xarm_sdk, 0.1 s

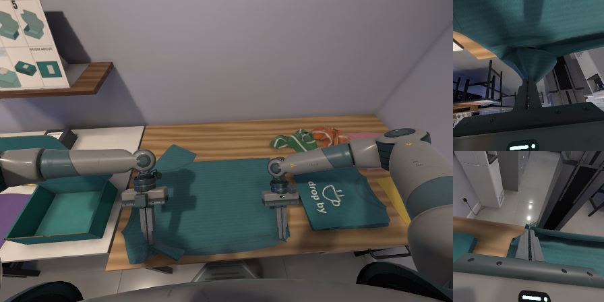R 286 -222 854, -76 -2 -65, -3 100 0, 3. L 269 239 954, -76 -2 -64, 3 -100 0, 3. Base. Head -3 52. Camera 131 -3 1583, 61 -3 -79, -5 -100 0
right.set_servo_cartesian([286.2, -222.1, 853.8, 179.8, -49.8, -178.1])
right.set_gripper_position(23)
left.set_servo_cartesian([269.4, 238.6, 953.9, -179.9, 49.9, 1.7])
left.set_gripper_position(21)
base.move(0.0, 0.0, 0.0)
head.move(-2.9, 51.9)

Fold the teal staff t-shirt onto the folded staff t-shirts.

right.set_servo_cartesian([303.4, -220.7, 853.1, 179.7, -49.7, -178.0])
right.set_gripper_position(14)
left.set_servo_cartesian([298.6, 239.3, 953.2, -179.8, 49.8, 1.8])
left.set_gripper_position(5)
base.move(0.2, 0.0, 0.0)
